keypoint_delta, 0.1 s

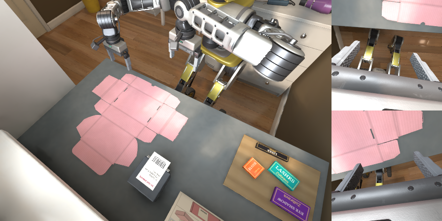R -252 571 604, -1 100 -8, -79 4 61, 110. L 48 478 502, -1 100 0, -75 0 66, 110. Base. Camera 1459, -4 87 49, 100 5 0

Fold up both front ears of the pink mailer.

R500537496504499503502501502 L484553480491498496499502507
